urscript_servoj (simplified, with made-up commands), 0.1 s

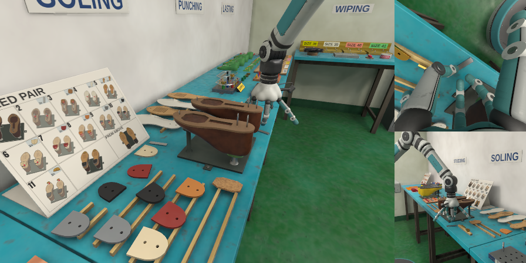R joints 51 49 91 0 40 -122, 427 -455 851, 0 0 -100, 34 94 0, 21, tips 0 -18 147, 112 -36 130, 11 15 147, -11 15 147, -112 -36 130. Torso joints 719. Base. Camera 356 332 1209, 36 -80 -48, -92 -40 -1
servoj([0.8940, 0.8568, 1.5842, 0.0033, 0.6966, -2.1230])
rq_move(222)
set_thumb([0.000, -0.018, 0.147])
set_index([0.112, -0.036, 0.130])
set_middle([0.011, 0.015, 0.147])
set_ring([-0.011, 0.015, 0.147])
set_little([-0.112, -0.036, 0.130])
set_torso([0.719])
set_base([0.000, 0.000, 0.0000])

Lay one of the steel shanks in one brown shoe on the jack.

servoj([0.8926, 0.8583, 1.5872, 0.0035, 0.6919, -2.1215])
rq_move(221)
set_thumb([0.000, -0.019, 0.147])
set_index([0.113, -0.037, 0.129])
set_little([-0.112, -0.036, 0.129])
